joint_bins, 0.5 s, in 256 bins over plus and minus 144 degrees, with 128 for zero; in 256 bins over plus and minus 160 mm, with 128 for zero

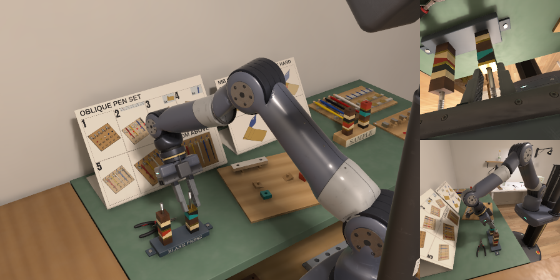R joints -12 57 60 10 94 17, 506 138 102, -53 6 -85, -12 -99 0, 25. Torso joints 531. Base. Camera -283 668 876, 68 -52 -52, -63 -78 -4

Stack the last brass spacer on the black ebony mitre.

128 128 128 128 128 128 88 128 128 128 128
